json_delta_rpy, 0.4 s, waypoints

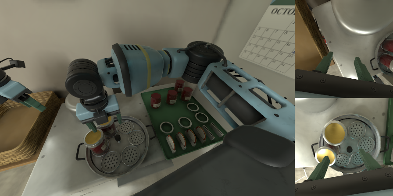R 435 15 164, 8 1 -100, -1 -100 -1, 80. L 605 255 204, 13 -11 -99, -67 -74 -1, 58. Base. Camera 177 -34 497, 67 -30 -68, -41 -91 0

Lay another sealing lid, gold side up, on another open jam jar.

{"right": {"position": {"x": -2.2, "y": -139.3, "z": -19.8}, "rotation": {"roll": -0.5, "pitch": -11.6, "yaw": 26.2}}, "left": {"position": {"x": 0.0, "y": -0.5, "z": 0.3}, "rotation": {"roll": 0.1, "pitch": 0.0, "yaw": 0.0}}, "base": {"forward": 0.1, "left": 0.1, "turn_left": 0.0}}
